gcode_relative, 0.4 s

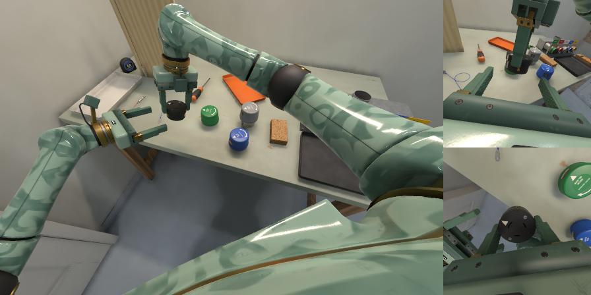R 572 -40 161, -8 24 -97, 10 -96 -25, 65. L 550 32 158, 30 -92 -26, -95 -32 1, 90. Camera 149 -27 519, 52 -21 -83, -37 -93 0

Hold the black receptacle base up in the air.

T1 G91 G1 X0.0 Y0.0 Z0.0 A0.0 B0.0 C0.0 S54.8
T2 G91 G1 X3.6 Y-8.7 Z-1.5
